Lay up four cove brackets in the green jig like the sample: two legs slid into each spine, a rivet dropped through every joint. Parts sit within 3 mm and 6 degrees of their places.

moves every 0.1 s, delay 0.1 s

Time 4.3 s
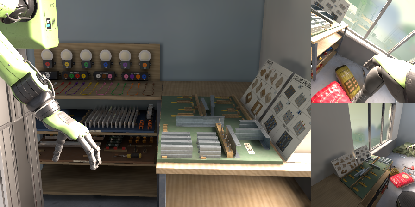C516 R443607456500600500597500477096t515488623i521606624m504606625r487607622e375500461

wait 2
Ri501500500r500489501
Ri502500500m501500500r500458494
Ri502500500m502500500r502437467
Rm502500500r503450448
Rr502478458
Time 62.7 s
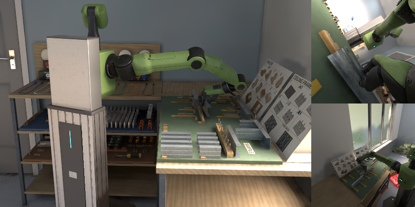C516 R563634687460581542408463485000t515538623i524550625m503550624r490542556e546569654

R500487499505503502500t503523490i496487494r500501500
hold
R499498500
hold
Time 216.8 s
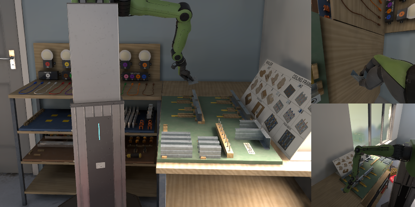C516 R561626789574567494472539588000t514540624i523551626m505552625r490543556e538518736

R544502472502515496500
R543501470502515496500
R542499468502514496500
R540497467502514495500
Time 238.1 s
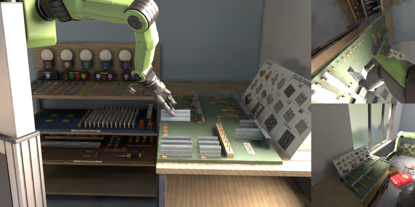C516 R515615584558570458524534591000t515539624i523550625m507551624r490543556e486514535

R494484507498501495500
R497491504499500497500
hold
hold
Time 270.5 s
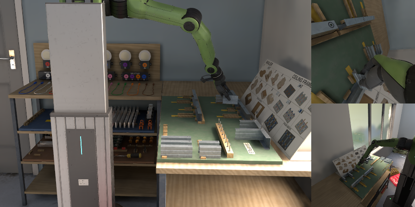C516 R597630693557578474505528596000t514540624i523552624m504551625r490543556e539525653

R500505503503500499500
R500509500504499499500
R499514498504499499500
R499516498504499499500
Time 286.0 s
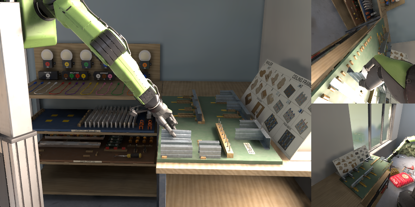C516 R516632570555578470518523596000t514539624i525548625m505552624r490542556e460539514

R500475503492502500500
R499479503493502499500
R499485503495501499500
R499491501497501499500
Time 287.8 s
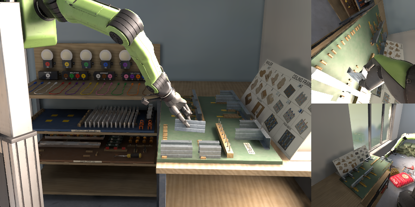C516 R529622568553576463531523592000t514539624i525548625m505552625r490543556e473526519

R518504494507504498500
R509502497
R503500499501501499500
hold
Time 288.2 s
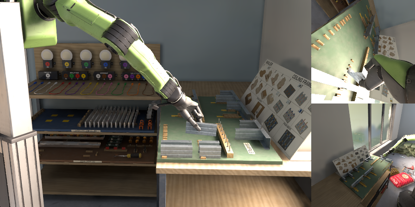C516 R540624564553579468539511591000t514539624i524549625m506552625r490543555e469532518

hold
B502500500
B509500502
R500500501 B520500504
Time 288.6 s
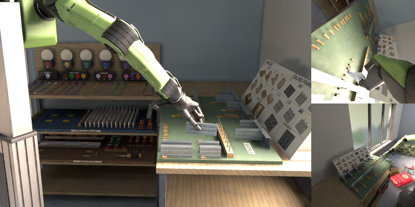C516 R540624564553579468540511591000t514539624i524549625m506552625r490543555e469532519

B530500506
B540500508
B548501510
B555501512
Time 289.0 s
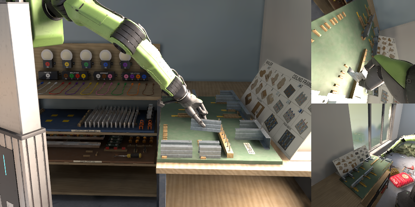C516 R546624573553579469538510592000t514539624i524549625m506552625r490543555e477533530

B561501511
B565501511
B567501513
B568501513
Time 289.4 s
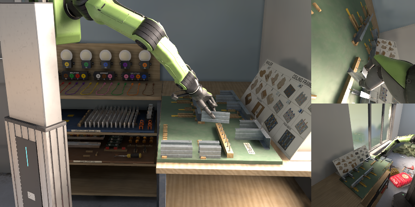C516 R563624604554579471535510593000t514539624i524549625m506552625r490543555e494533555

B567501513
B564501512
B560501511
B555500510
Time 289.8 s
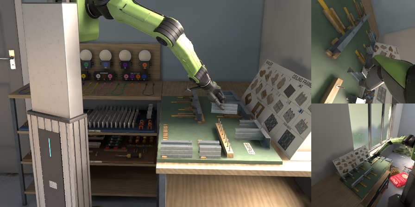C516 R579624637556579473531511595000t514539624i524549625m506552625r490543555e512533584

B548500509
B540500509
B530500507
B520500504
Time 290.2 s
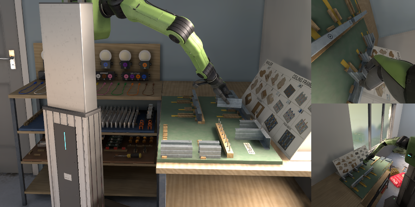C516 R589624660556579474528511595000t514539624i524549625m506552625r490543555e524533606

B510500502
hold
hold
hold
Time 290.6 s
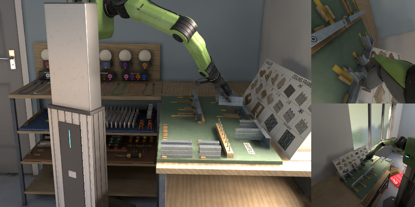C516 R592624666556579475528511596000t514539624i524549625m506552625r490543555e527533611

hold
hold
hold
hold
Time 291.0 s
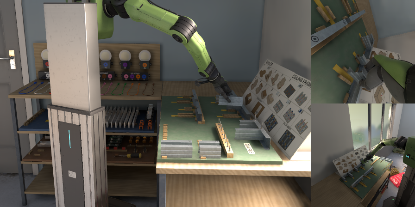C516 R592624665556579475528511596000t514539624i524549625m506552625r490543555e527533611

hold
hold
hold
hold
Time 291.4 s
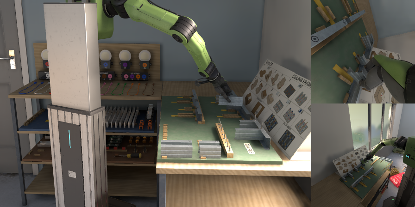C516 R592624666557579475528511596000t514539624i524549625m506552625r490543555e527533611

hold
R499504502501499500500
R499509504503498499500
R499517503504498499500
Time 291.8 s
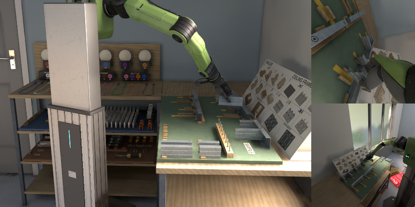C516 R592625666557579476527510596000t514539624i524549625m506552625r490543555e526534611

R499524501505498499500
R499525499505499499500
R499522500503500499500
R500516500502500499500
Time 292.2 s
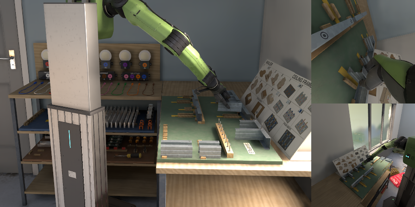C516 R591634667559579483525503597000t514539624i524549625m506552625r490543555e519548611

R500512500502500499500
R500509500
R499508500
hold
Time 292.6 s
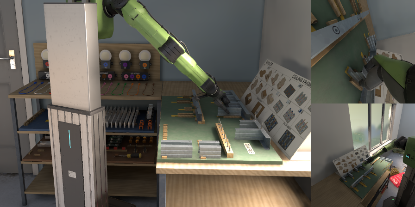C516 R591640667560579485525500597000t514539624i524549625m506552625r490543555e515555613

Rt505521491
R500501500500500500500
hold
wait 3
R503501500501500500500
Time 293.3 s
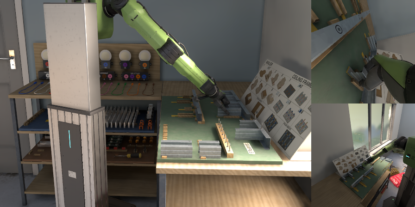C516 R591640667560579485525500597000t514539624i524549624m505552625r490543555e514556614

R506501499501500499500
R508501499501500499500
R508501499502500499500
R508501499502500499500
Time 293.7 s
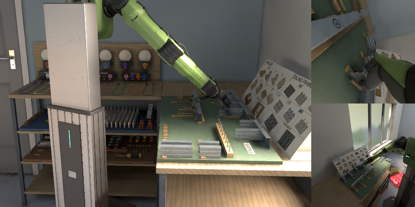C516 R594640667561578486525498597000t514539624i524548624m506552625r490543555e514557615

R508501499502501499500
R508501500
R508501500501501499500
hold
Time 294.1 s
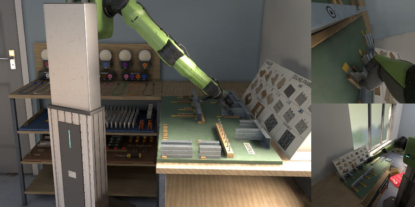C516 R597640666562577488526495597000t514539624i524548624m506552625r490543555e515558616

hold
R501501500
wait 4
Rt503511496i498495498m500496498
R500500500t500499500i500499500m500499500
Rt500499500i500502500m500502500
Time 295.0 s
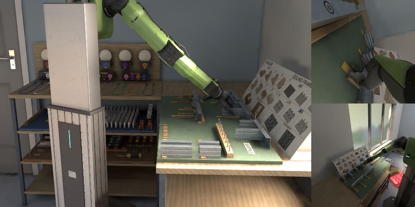C516 R597640666562577488526494596000t514539624i524548624m506552625r490543555e515558617

Rt500498500i500503500m500503500
R500500500t500497500i501505500m500504500
R500499501t501492500i501511500m500509500r500499503
R500499502t501486500i501516500m500515500r500499505
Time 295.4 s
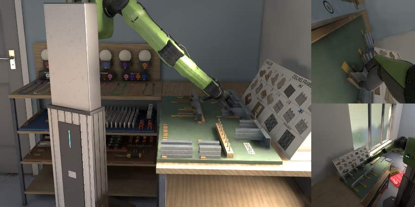C516 R597641666562577488526495596003t514536624i524551624m506555625r490543555e515558617

R500499502t501490500i500516501r500499506
R500500502i499510501m500508501r500499505
R500500502i499507501r500499505
R500499502t500499500m501501500r500499504
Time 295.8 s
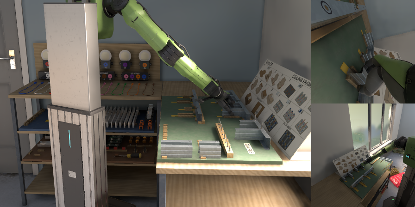C516 R597640667562577488526495596029t515524624i525567625m506569625r490542561e515558617

R500498502i500501500r500499503
R500498502
R499497502
R500493501
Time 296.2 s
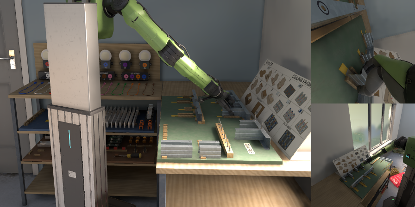C516 R598640668562577488526494596033t515523624i524571625m507570625r490540566e515558617

R500489500500500501500
R500483500500500502500
R500478500500500503500
R501474500499500504500
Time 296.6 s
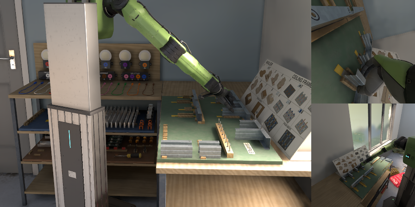C516 R597635668561578488526495596033t515523624i524571625m507570625r490540566e517553615

R500474498498499505500
R497485486497495506500
R495499473495491507500
R493508464495490507500
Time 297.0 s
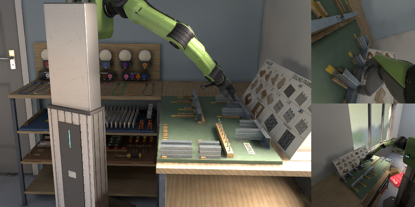C516 R597626666556582487523499597033t515523624i524571625m507571625r490540566e525538611

R491510461495489506500
R490509460496489506500
R489505460496489507500
R487502460496489507500
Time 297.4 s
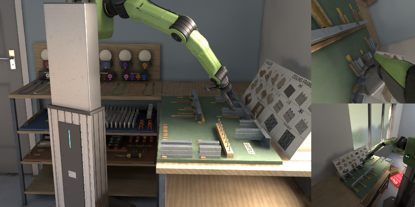C516 R593630650550586490507507600033t515523624i524571625m507571625r490540566e526532609

R486500460496489507500
R486497460496489507500
R486493461496490508500
R486490462497490508500
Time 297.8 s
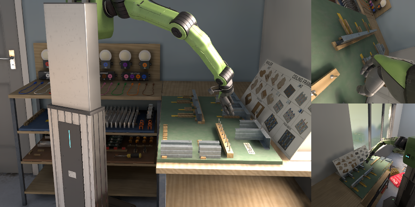C516 R587630632542591493489512599033t515523624i524571625m507571625r490540566e526528608

R485489465497491508500
R488490473498493507500
R491491481498495505500
R495495490
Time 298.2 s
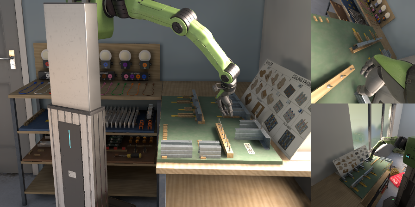C516 R581626618532595495474514596033t515523624i524571625m507571625r490540566e527524607

hold
hold
R500500500500500500500 B500500499
B500500491
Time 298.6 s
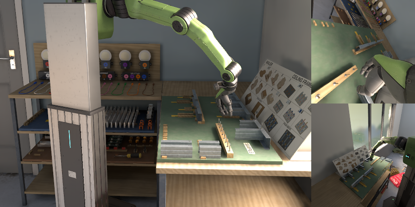C516 R579625615530595495472514595033t515523624i524571625m507571625r490540566e527523607

B500500476
R499500499 B500500459
B500500446
R499500498 B500500436
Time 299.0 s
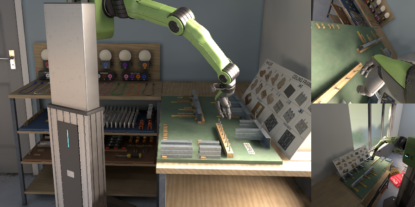C516 R574625602529595492480514597033t515523624i524571625m507571625r490540566e523523600

R499500498 B500500432
B500500433
B500500438
B500500447
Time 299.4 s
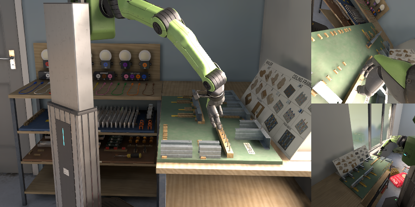C516 R558625571527595487500514599033t515523624i524571625m507571625r490540566e508524581

B500500461
R501500502 B500500478
hold
R502499503
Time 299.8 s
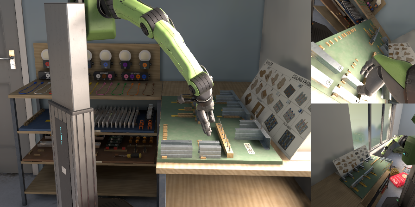C516 R548625557526595484510514599033t515523624i524571625m507571625r490540566e497524570

hold
hold
hold
hold
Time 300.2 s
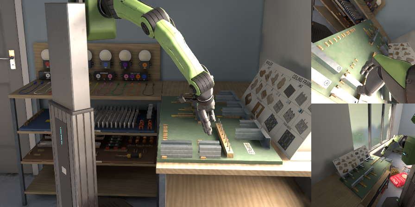C516 R549625558525595484509514599033t515523624i524571625m507571625r490540566e497523570

hold
hold
hold
hold
R497509500498500497500t500502500i500499500m500499500
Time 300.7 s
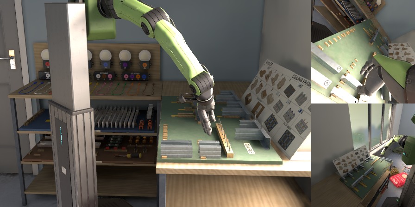C516 R549625558525595484509514599033t515523624i524571625m507571625r490540566e497523570

R495518500497501493500t501509498i499496499m499496499r500500499
R495524500496501489500t501503500i500498500m500499500r499500500
R496526501496501487500t501509498i499495499m500496499r500500498
R498521501496501489500t500499500i500500501m500499500r500500501
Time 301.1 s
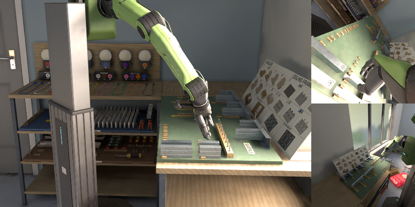C516 R547631558534592480512517598025t515528623i523568625m506568625r490540565e492528569

R499515501498501492500t500507498i500496499m500495499r500500498
R500508501499500496500t499494502i501501501m500502501r500500501
Ri500501500
R500500500500500500500
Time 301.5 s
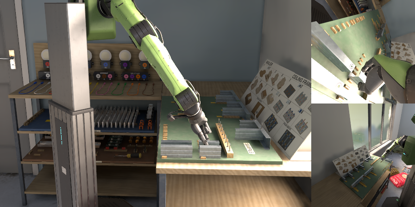C516 R547638558545586476515519597019t515531623i524566625m506565624r490540565e486535568

Rt500498500i500501500
Rt500506500i500496500m500496500
R500500500500500499500m500495500
R500501499i500495500m500495500
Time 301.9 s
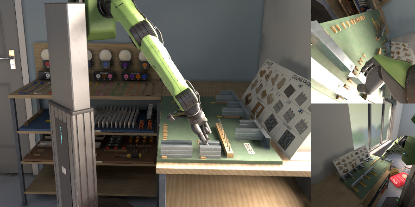C516 R547638558545586476515519597023t515528625i524566625m506566625r490540566e486535568

R499502498499500499500t500505500i500495500m500495500
R499502498499500498500t500505500i500495500m500495500
R500502498t500505500i500495500m500495500
R500502499500500498500t500505500i500495500m500495500
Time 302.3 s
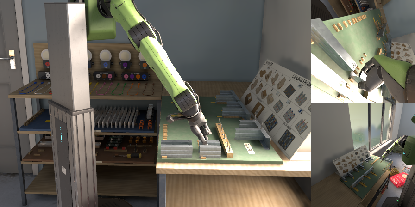C516 R547639557547585475516520597010t515534625i524560625m506560625r490540566e485536568

R500502499t500506500i500495500m500495500
R499502499500500499500t500506500i500495500m500495500
Rt500506500i500495500m500495500
Rt501506498i500498499m500498499
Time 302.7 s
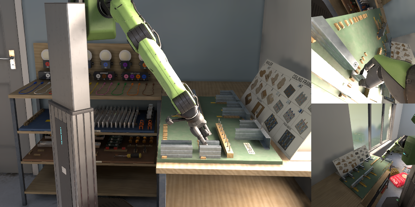C516 R547640556549584475516520597000t514539625i524554626m506554626r490540566e484538569

Rt502514494i499496497m499496497r500500498
Rt503522490i498492496m499492495r500500497
Rt503521490
R500500500i498491497m499490495r500500497
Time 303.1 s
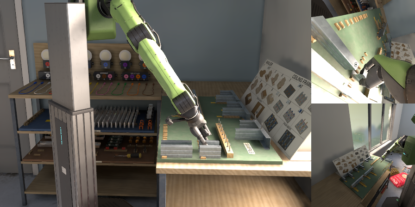C516 R547640556549584475516520597000t514542624i524553625m506554625r490540564e484538569

Rt503520492r500500497
hold
Rm500491495r500501497
hold
R500500500500500500500
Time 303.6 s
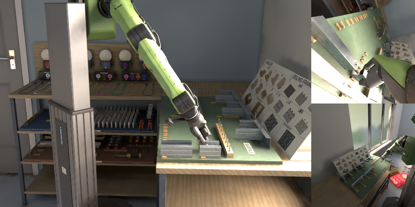C516 R547640556549584475516520597000t514541624i524552625m506553625r490541559e484538569

Rt503521491i497492496r500501498
R500499500
R500496500501499501500
R501492499503499502500r500501499
R501488498505498502500
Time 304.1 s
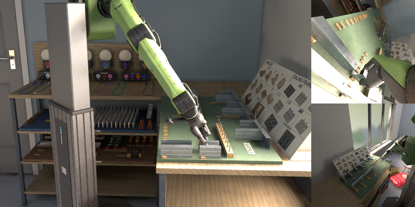C516 R547639556548584476516519597000t514542624i523552624m506553625r490542557e484537569

R500486497506497502500
R500487497505497501500
R500490498504498501500
R500495500
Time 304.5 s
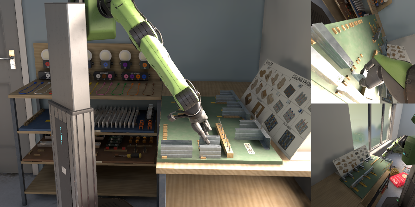C516 R547634555547587484512512599000t514542624i523553625m506553625r490543556e486536569

hold
hold
hold
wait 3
R500496499501499500500
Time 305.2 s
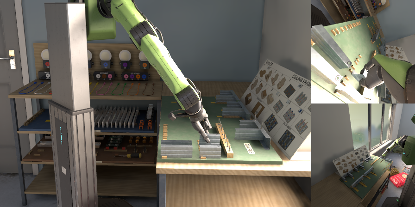C516 R547633555547587486511510599000t514542624i523553625m506553625r490543556e487535569

R500491499503499501500
R501487498505498501500
R501485498505498501500
R501480498507497502500
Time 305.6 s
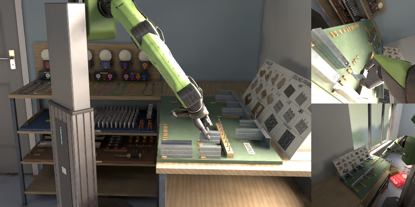C516 R547629555546588491509505599000t514542624i523553625m506553625r490543556e487535569

R503478500507497501500
R514488514505497499500
R525500531501496496500
R530505542498495495500
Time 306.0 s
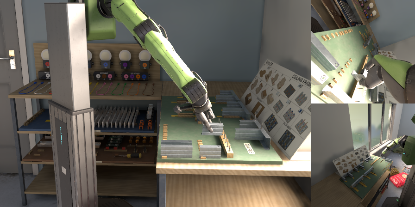C516 R551623559546589501504497600000t514542624i523553625m506553625r490543556e490534570

R529505545495494495500
R527504547493493495500
R524501548492493495500
R521499546491493495500
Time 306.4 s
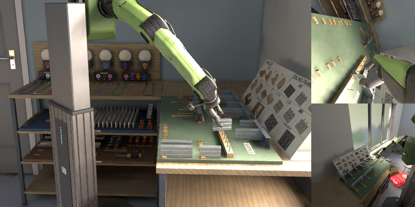C516 R564625578553585498495505600000t514542624i523553625m506553625r490543556e496530571

R518498542490494495500
R515497538490495494500
R511497533490496494500
R508498527490499494500
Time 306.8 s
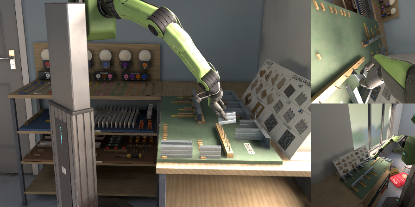C516 R572624595560580490488521597000t514542624i523553625m506553625r490543556e503523574

R506498523491502493500
R505498521495506492500
R504498520498510492500
R504498521502513492500
